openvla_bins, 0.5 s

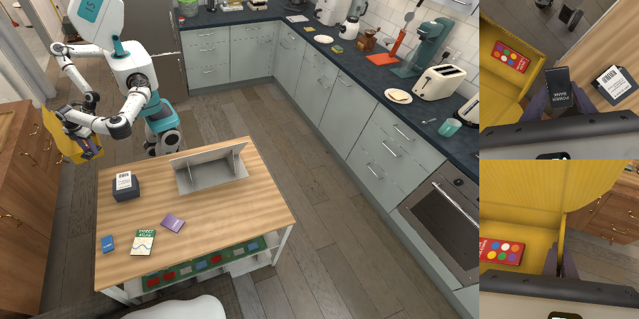R -1009 -177 1493, -55 74 39, -52 -67 54, 9. L -805 -45 1279, -2 65 76, 95 24 -18, 55. Base. Camera 1913, 2 -65 -76

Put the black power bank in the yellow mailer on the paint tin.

128 128 128 128 128 128 0 75 89 159 126 195 204 91 128 128 128
